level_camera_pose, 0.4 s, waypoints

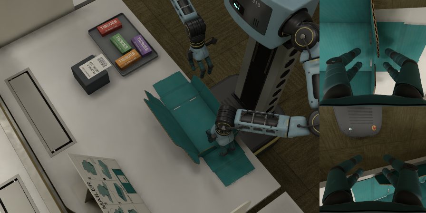R 151 1533 1030, 16 95 -26, 50 -31 -81, 46, tips 18 -31 131, 19 31 131, -19 31 131, -19 -31 131. L 205 1526 681, 0 100 0, 53 0 -85, 52, tips 18 34 131, 19 -34 131, -19 -34 131, -19 33 131. Base. Camera 2316, -1 87 49, 100 2 0
R538883508516595474550469419046t500500500i500500500m500500500r500500500 L551882420500600500553500415052t500500500i500500500m500500500r500500500 B500500500

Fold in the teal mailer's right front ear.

R524883498516595474550469419046 L551890421500600499553500415052m500499500
